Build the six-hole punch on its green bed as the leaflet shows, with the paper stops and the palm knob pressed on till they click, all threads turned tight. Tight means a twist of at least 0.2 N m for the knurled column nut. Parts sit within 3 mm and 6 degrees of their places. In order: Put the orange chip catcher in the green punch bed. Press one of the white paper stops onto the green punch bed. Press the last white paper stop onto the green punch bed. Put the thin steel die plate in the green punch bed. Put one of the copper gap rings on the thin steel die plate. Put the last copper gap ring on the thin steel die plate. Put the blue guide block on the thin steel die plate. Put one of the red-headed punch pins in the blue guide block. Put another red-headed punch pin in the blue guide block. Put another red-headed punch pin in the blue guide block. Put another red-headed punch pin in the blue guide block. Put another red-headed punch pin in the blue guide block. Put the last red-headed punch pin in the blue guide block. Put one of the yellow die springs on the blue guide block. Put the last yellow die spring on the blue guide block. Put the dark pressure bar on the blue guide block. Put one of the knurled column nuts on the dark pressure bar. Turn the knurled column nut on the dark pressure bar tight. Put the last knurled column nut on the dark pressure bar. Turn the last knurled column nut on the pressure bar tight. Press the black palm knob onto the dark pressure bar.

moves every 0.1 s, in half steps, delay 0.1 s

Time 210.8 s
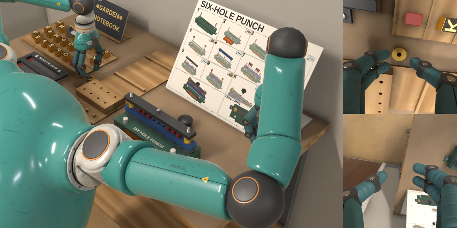C540 R555677439500600499413500550040t500471646i512528646m488528646e536649374 L436719567499600500561501579031t500525645i512476646m488476647e362654575

hold
L500508500
L499516502
L499524502
L499526502
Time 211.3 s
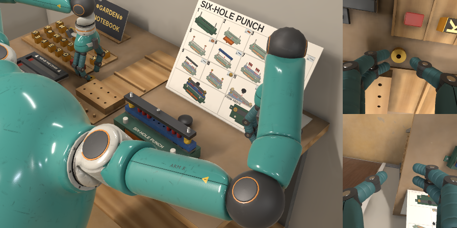C540 R555677439500600499413500550040t500471646i512528646m488528646e536649374 L435722567499600500561501579031t500525645i512476646m488476647e362655575

L500522500
L500516500
L498508499
hold
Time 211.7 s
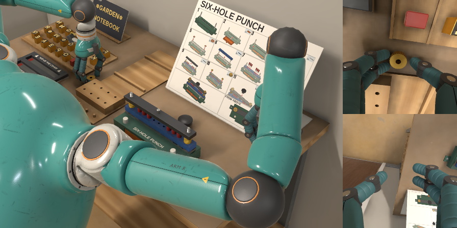C540 R555677439500600499413500550040t500471646i512528646m488528646e536649374 L435726567499600500561501579031t500525645i512476646m488477647e363656576

L500502500
Lm500499500
Lt500496500i500503500m500504500
Lt500495500i500504500
hold
Lt500495500i500504500m500505500
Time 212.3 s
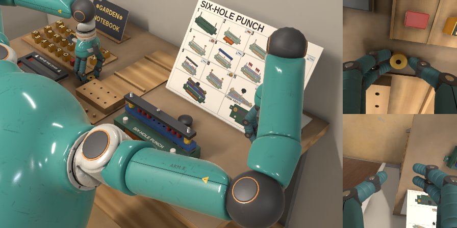C540 R555677439500600499413500550040t500471646i512528646m488528646e536649374 L435726567499600500561501579025t500522645i512479646m488479646e363656576

Lt500495500i500504500
Lt500495500i500504500m500505500
Lt500500499i500504500m500499500
L498502499500500500500t500496498i500501499m500503499
Lt500492497i500504498m500505498
